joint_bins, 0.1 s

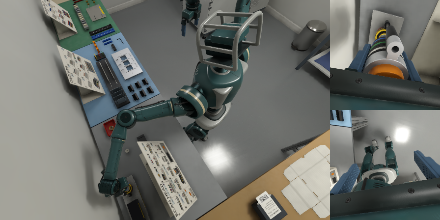R joints 153 35 -110 102 -37 100 -118, 324 -138 1352, 0 0 -100, 0 -100 0, 110. L joints 100 53 95 71 80 80 37, 76 749 1032, 0 0 -100, -36 -93 0, 56. Torso joints 486. Base. Camera -145 578 2004, 32 -31 -90, -75 -66 -5

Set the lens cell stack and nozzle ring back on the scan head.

128 128 128 128 128 128 128 255 128 130 129 126 128 127 128 101 128 128 128 128
